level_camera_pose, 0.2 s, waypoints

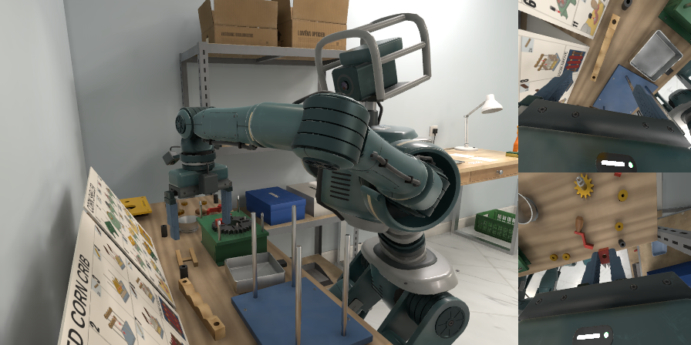R -212 268 1356, -10 99 -2, -37 -2 93, 17. L -122 253 643, 0 100 1, 76 0 64, 110. Base. Camera 455, 0 22 98, 100 2 0
R447567589490599498463498593017 L469563411500600501576500564110 B500500500

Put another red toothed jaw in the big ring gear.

R450560579492600497448499586000
